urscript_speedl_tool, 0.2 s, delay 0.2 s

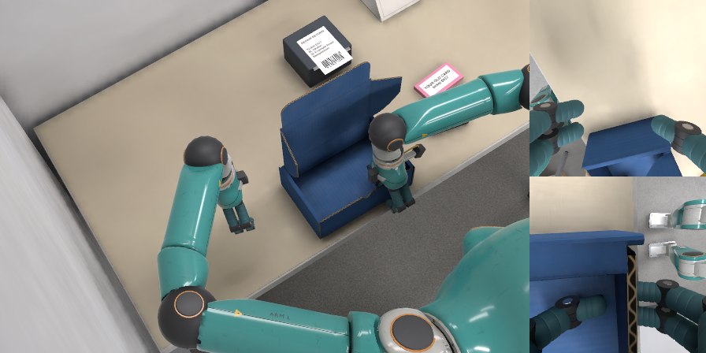R 135 1508 749, 6 99 -9, 51 -10 -85, 17, tips 0 -18 129, 12 17 130, -12 17 129. L -167 1383 681, 15 99 8, -20 -5 98, 60, tips 0 39 137, 12 -38 138, -12 -39 138. Base. Camera 2315, -8 88 47, 100 9 0

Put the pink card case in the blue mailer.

speedl(in_tool([-0.008, 0.029, -0.198, -0.02, -0.01, 0.03]), a=5) # right
rq_move(188) # right
set_thumb([0.000, 0.000, 0.000]) # right
set_index([0.000, 0.000, 0.000]) # right
set_middle([0.000, 0.000, 0.000]) # right
speedl(in_tool([0.000, 0.000, 0.000, 0.00, 0.00, 0.00]), a=5) # left
rq_move(133) # left
set_thumb([0.000, 0.000, 0.000]) # left
set_index([0.000, 0.000, 0.000]) # left
set_middle([0.000, 0.000, 0.000]) # left
set_base([0.000, 0.000, 0.00])
